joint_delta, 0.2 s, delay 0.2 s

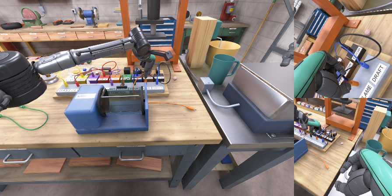R joints 52 68 -2 105 103 -95 24, 433 -302 283, -14 46 -88, 96 29 0, 10, tips 15 29 124, 15 64 126, 6 44 75, -10 40 66, -21 39 60. L joints 99 27 -88 81 57 -67 41, 658 73 111, 12 16 -98, -96 27 -7, 11, tips 15 -28 125, 15 -65 125, 6 -43 74, -10 -40 66, -21 -39 59. Torso joints 247. Base. Head 7 34. Camera 141 10 407, 74 10 -66, 12 -99 -1

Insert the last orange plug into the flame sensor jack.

R499500500500500500500501t500500500i500500500m500500500r500500500l500500500 L503485556534567479557501t500499500i499500500m500500499r500500500l500500500 B500500500 E499500
